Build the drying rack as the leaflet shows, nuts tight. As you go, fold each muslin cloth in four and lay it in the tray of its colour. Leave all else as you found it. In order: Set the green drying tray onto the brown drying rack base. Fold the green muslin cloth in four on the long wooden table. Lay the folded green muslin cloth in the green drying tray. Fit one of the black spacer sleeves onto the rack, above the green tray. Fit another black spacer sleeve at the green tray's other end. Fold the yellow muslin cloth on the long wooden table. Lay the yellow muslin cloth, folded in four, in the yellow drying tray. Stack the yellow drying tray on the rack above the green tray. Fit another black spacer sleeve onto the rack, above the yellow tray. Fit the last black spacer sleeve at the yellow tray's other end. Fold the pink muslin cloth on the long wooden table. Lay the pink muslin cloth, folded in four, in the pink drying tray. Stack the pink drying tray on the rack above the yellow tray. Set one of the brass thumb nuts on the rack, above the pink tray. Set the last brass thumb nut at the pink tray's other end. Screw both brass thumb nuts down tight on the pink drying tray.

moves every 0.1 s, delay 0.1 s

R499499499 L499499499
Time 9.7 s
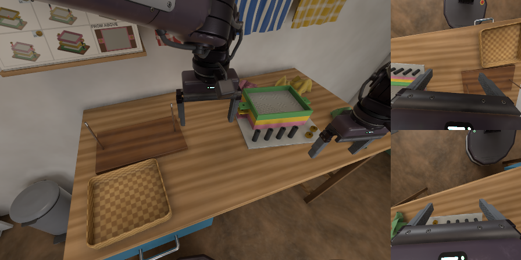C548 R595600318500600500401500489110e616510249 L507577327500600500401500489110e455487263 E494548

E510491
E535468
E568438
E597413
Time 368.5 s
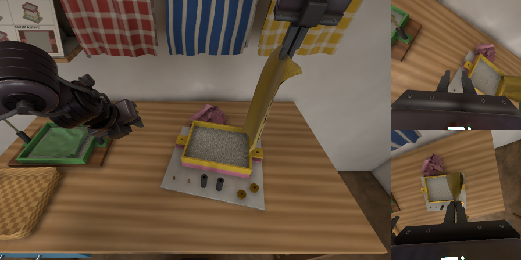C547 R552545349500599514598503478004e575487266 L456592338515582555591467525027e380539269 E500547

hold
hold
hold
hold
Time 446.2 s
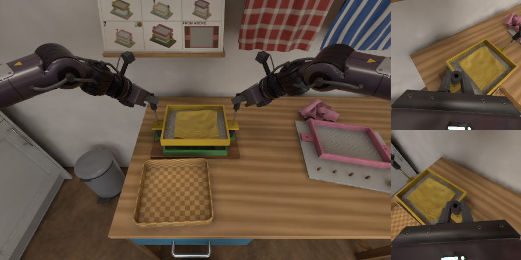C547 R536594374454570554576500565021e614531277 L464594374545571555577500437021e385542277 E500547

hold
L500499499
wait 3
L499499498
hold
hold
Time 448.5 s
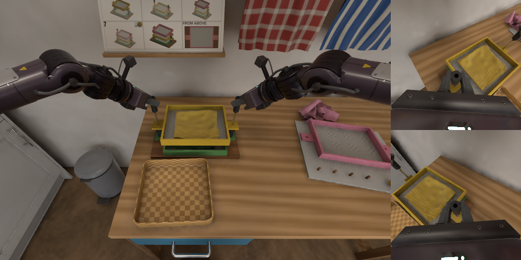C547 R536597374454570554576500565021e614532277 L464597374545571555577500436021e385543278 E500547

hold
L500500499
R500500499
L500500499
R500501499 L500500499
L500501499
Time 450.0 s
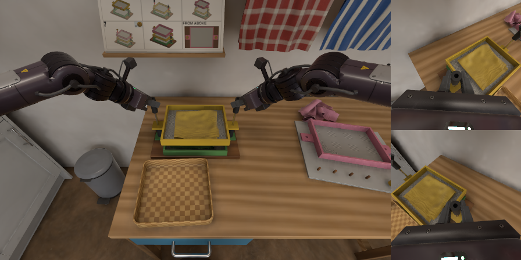C547 R536598374454570554576500565021e614532278 L464598374545571555577500436021e385543278 E500547

R500501499 L500501499
R500501499 L500501499
R500501499 L500501499
R500501499 L500501499
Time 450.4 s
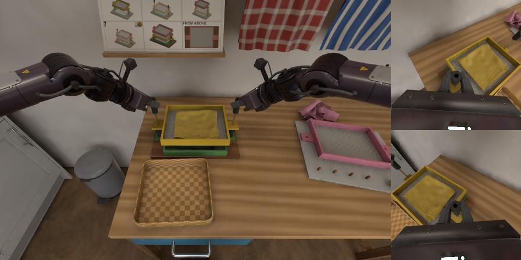C547 R536599374454570554576500565021e614532278 L464599374545571555577500436021e385544278 E500547

R501501499 L500502499
R501501499
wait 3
L500500499
R500500499 L500501499
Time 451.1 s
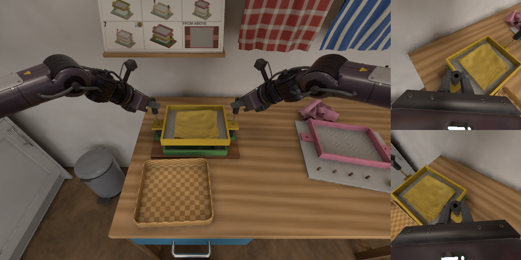C547 R536599374454570554576500565021e614533278 L464600374545571555577500436021e385544278 E500547

R500499499 L500502499
R500498499 L500502499
R501497498 L500502498
L500502498
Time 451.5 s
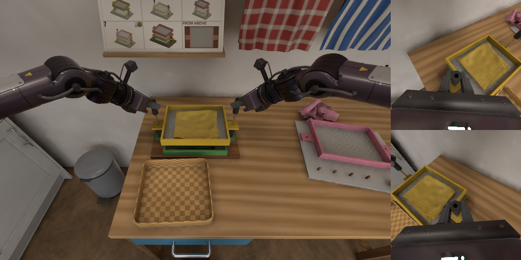C547 R536599374454570554576500565021e614533278 L464601374545571555577500436021e385544278 E500547

R500499498 L501501499
L501501499
R500501499 L500502499
R500502499 L500502499
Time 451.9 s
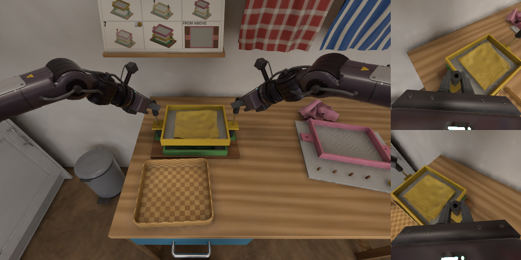C547 R537599374454570554576500565021e614533277 L464602374545571555577500436021e385545278 E500547

L500501499
R500502498 L500501499
L500501499
hold
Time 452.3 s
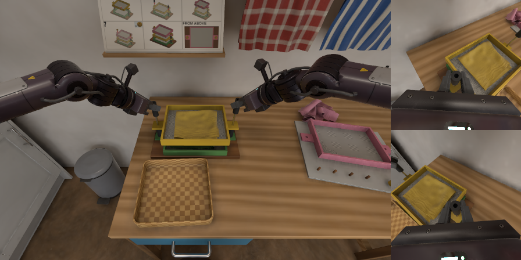C547 R536599374454570555576500565021e614533278 L464603374545571555577500436021e385545278 E500547

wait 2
R500501499
hold
R500500499
R500499499
R500498499
hold
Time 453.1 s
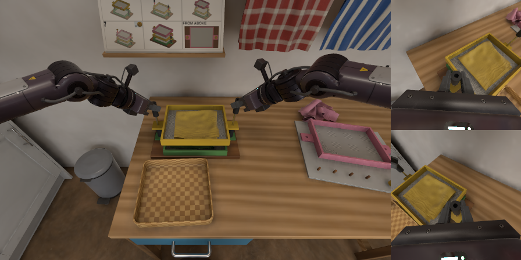C547 R536599374454570554576500565021e614533278 L464603374545571555577500436021e385545278 E500547

L500499498
R500498498
hold
hold
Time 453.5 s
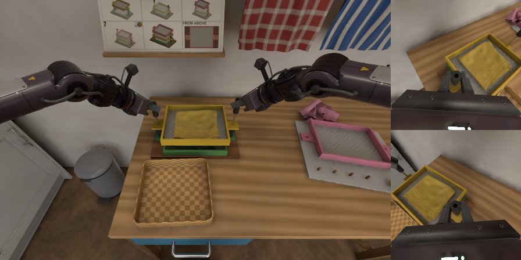C547 R536599374454570554576500565021e614533277 L464603374545571555577500436021e384545278 E500547

R499499499
R499500500
hold
R500501499
R500501499
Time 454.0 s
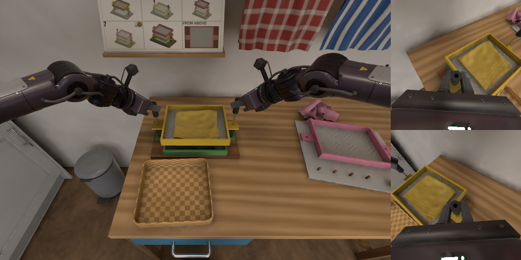C547 R536599374454570554576500565021e614533278 L464603374545571555577500436021e385545278 E500547

R500501499
R500502499
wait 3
R501501499
hold
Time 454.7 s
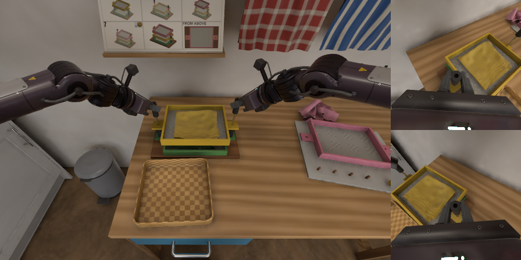C547 R536599374454570554576500565021e614533278 L464603374545571555577500436021e385545278 E500547

R500500499
hold
R501500499
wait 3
R501500498
hold
hold
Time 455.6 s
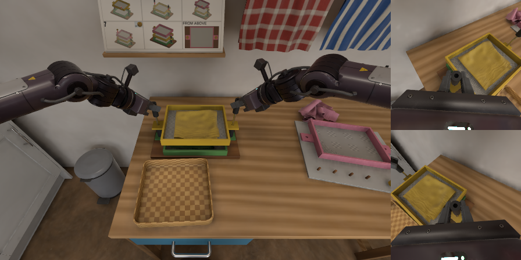C547 R536599374454570554576500565021e614533278 L464603374545571555577500436021e385545278 E500547

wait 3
R500498499
hold
R501498499
hold
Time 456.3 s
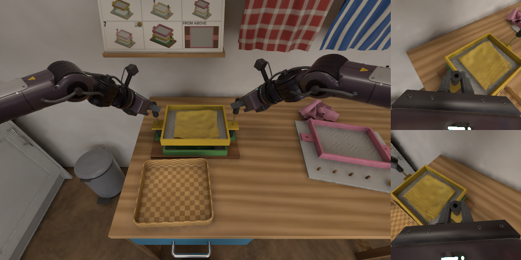C547 R537599374454570554576500565021e614533278 L464603374545571555577500436021e385545278 E500547

hold
hold
hold
R500500499
hold
R500501499
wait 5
R500499499
hold
R500497499
R500496498
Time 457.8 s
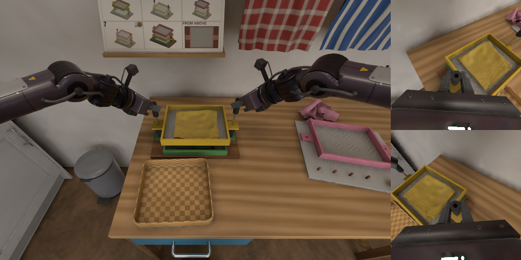C547 R537599374454570554576500565021e614533278 L464603374545571555577500436021e385545278 E500547

R500495498e498496501
R500496499e497495502
R500496499
hold
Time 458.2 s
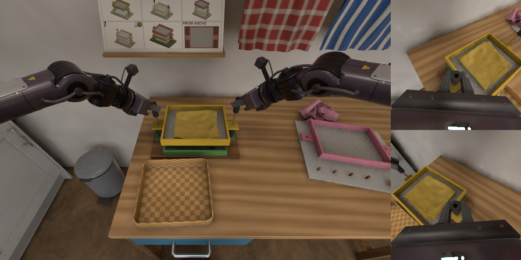C547 R537598374454570554576500565021e614532277 L464603374545571555577500436021e384545278 E500547

hold
R500501499
R500502499
R500502499
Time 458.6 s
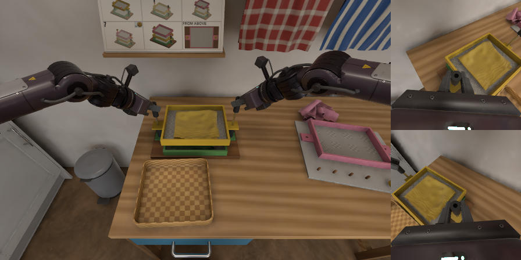C547 R537598374454570554576500565021e614532277 L464603374545571555577500436021e385545278 E500547

R501501498
R501501498
hold
hold
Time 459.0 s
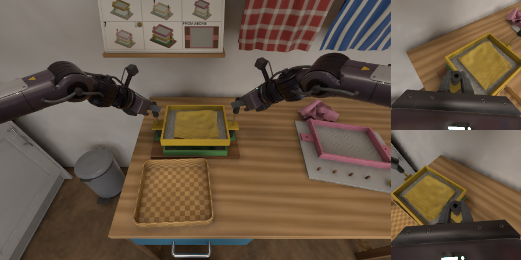C547 R537598374454570554576500565021e614532277 L464603374545571555577500436021e385545278 E500547

hold
R500499499
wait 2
R501499499501500501500
R501499499501500502500
R501499498501500503500
